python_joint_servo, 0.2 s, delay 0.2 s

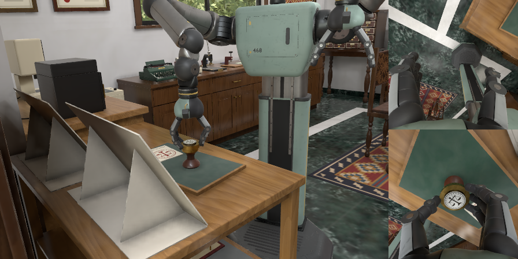R joints 112 22 -126 95 -61 17 -135, 558 -145 95, 0 -1 -100, 44 -90 1, 55, tips 0 -34 144, 23 30 146, 0 39 147, -23 31 146. L joints -16 136 40 126 -71 43 -113, 403 271 331, 0 0 -100, 0 -100 0, 126, tips 0 76 145, 23 -74 147, 0 -74 147, -23 -74 147. Torso joints 725. Base. Camera 1417 333 447, -84 -45 -30, -46 89 -6
right.servo_j([1.947, 0.387, -2.204, 1.655, -1.068, 0.299, -2.361])
right.gripper.move(0.055)
right.move_thumb(0.000, -0.034, 0.144)
right.move_index(0.023, 0.030, 0.146)
right.move_middle(0.000, 0.039, 0.147)
right.move_ring(-0.023, 0.031, 0.146)
left.servo_j([-0.288, 2.382, 0.702, 2.201, -1.233, 0.754, -1.965])
left.gripper.move(0.126)
left.move_thumb(0.000, 0.076, 0.145)
left.move_index(0.023, -0.074, 0.147)
left.move_middle(0.000, -0.074, 0.147)
left.move_ring(-0.023, -0.074, 0.147)
torso.move(0.725)
base.move(0.000, 0.000, 0.000)

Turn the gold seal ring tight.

right.servo_j([1.874, 0.412, -2.104, 1.617, -1.164, 0.256, -1.780])
right.gripper.move(0.040)
right.move_thumb(0.000, -0.006, 0.135)
right.move_index(0.023, 0.017, 0.143)
right.move_middle(0.000, 0.016, 0.143)
right.move_ring(-0.023, 0.017, 0.143)
left.servo_j([-0.290, 2.384, 0.702, 2.197, -1.233, 0.754, -1.967])
